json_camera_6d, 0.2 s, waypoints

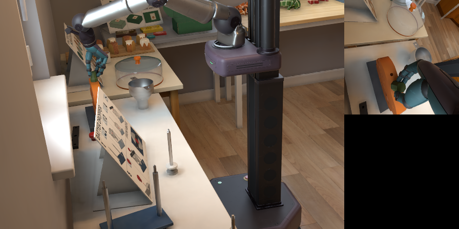R -340 -178 2074, -14 98 16, 59 -5 81, 22, tips 15 29 124, 24 64 124, 6 68 125, -10 43 56, -22 42 51. Base. Camera 1668, -8 -90 -42
{"arm": {"position": [-0.340, -0.178, 2.074], "rotation": [-0.798, -0.209, 0.565, 0.586, -0.053, 0.809], "gripper": 0.022, "thumb": [0.015, 0.029, 0.124], "index": [0.024, 0.064, 0.124], "middle": [0.006, 0.068, 0.125], "ring": [-0.010, 0.043, 0.056], "little": [-0.022, 0.042, 0.051]}, "base": [0.000, 0.000, 0.000]}

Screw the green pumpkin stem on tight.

{"arm": {"position": [-0.339, -0.176, 2.074], "rotation": [-0.335, -0.378, 0.863, 0.908, 0.114, 0.403], "gripper": 0.008, "thumb": [0.018, 0.048, 0.117], "index": [0.022, 0.060, 0.123], "middle": [0.006, 0.057, 0.121], "ring": [-0.011, 0.042, 0.056], "little": [-0.021, 0.041, 0.051]}, "base": [0.000, 0.000, 0.000]}
